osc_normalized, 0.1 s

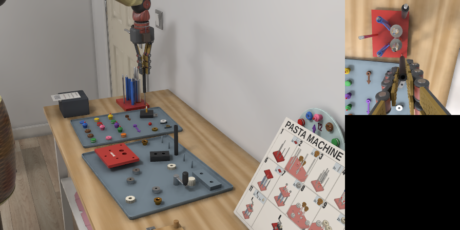R 818 101 177, 1 0 -100, 99 -10 1, 12. Base. Camera -209 -1566 745, 54 76 -37, 81 -58 -1

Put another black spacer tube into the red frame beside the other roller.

[0.005, 0.001, -0.068, 0.000, 0.000, 0.000, 0.86, 0.000, 0.000, 0.000]
